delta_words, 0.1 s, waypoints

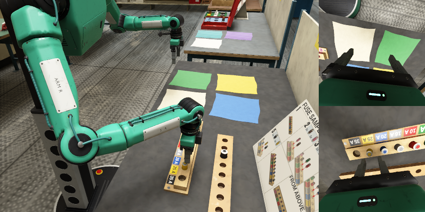R 92 659 673, 0 100 0, 26 0 96, 38. L 84 533 1358, 1 100 0, 27 0 96, 110. Base. Camera 1555, -1 54 84, 100 3 0

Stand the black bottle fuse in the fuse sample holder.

R right 12 up 3 away 8 tipaway 0 L down 1 away 1 B500500500
